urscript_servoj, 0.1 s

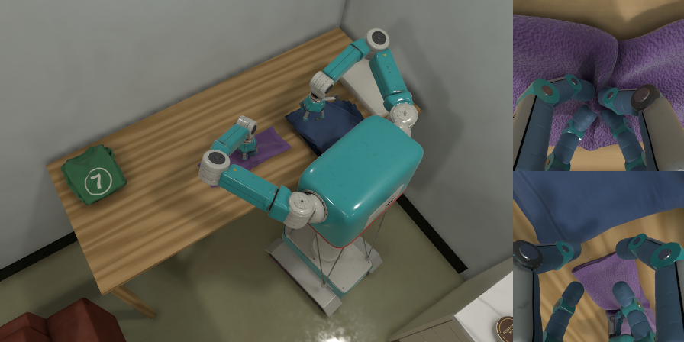R joints 100 52 -71 125 100 -88 -6, 354 -114 959, 11 1 -99, -20 98 -1, 41, tips 0 -28 123, 28 0 124, 0 27 123, -28 0 123. L joints 95 46 -98 100 -85 66 15, 460 145 801, 1 0 -100, 56 -83 1, 5, tips 0 7 121, 14 0 121, 0 -11 118, -11 0 120. Torso joints 353. Base. Camera -245 729 2351, 35 -32 -88, -67 -74 0
servoj([1.7476, 0.9003, -1.2366, 2.1860, 1.7503, -1.5385, -0.1057]) # right
rq_move(172) # right
set_thumb([0.000, -0.028, 0.123]) # right
set_index([0.028, 0.000, 0.124]) # right
set_middle([0.000, 0.027, 0.123]) # right
set_ring([-0.028, 0.000, 0.123]) # right
servoj([1.6598, 0.7955, -1.7087, 1.7473, -1.4799, 1.1541, 0.2637]) # left
rq_move(245) # left
set_thumb([0.000, 0.007, 0.121]) # left
set_index([0.014, 0.000, 0.121]) # left
set_middle([0.000, -0.011, 0.118]) # left
set_ring([-0.011, 0.000, 0.120]) # left
set_torso([0.353])
set_base([0.000, 0.000, 0.0000])

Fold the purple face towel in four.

set_thumb([0.000, -0.027, 0.124]) # right
servoj([1.6762, 0.8070, -1.6965, 1.7545, -1.4590, 1.1735, 0.2580]) # left
rq_move(255) # left
set_thumb([0.000, -0.022, 0.095]) # left
set_index([-0.023, 0.000, 0.086]) # left
set_middle([0.000, 0.021, 0.090]) # left
set_ring([0.024, 0.000, 0.085]) # left
set_base([0.000, 0.000, 0.0001])
